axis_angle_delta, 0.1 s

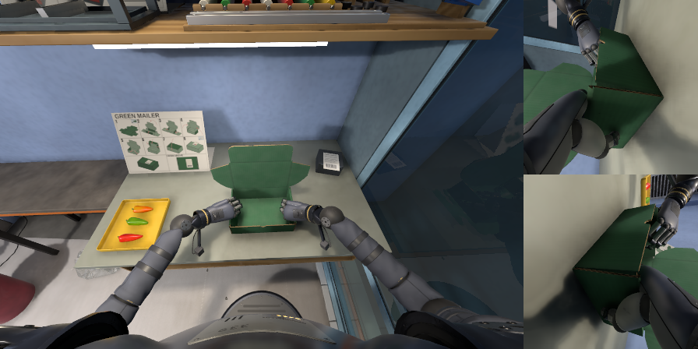R 493 -121 33, 68 -1 -73, -5 100 -6, 3, tips 15 36 124, 19 54 125, 5 54 125, -13 52 121, -27 61 109. L 489 123 44, 68 -14 -72, -7 97 -25, 13, tips 15 -38 122, 21 -65 126, 4 -67 125, -12 -68 122, -27 -68 109. Base. Head 0 50. Camera 127 0 704, 64 0 -77, 0 -100 0

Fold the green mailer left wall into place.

right position: 0.0 0.0 0.0; rotation: 0.79 -0.59 -0.17 0.4; gripper: 0.0; thumb: 0.2 3.5 -1.8; index: 0.1 -1.9 -0.9; middle: 0.0 -0.5 -0.2; ring: 0.2 -0.8 -0.4; little: 0.0 0.0 0.0
left position: 0.0 -0.1 -1.0; rotation: -0.92 -0.08 0.38 0.4; gripper: 1.5; thumb: 0.0 0.2 0.0; index: 0.0 -0.2 0.0; middle: 0.0 -0.2 0.0; ring: 0.0 -0.3 0.0; little: 0.0 -0.2 0.0
base: 0.0 0.0 0.0
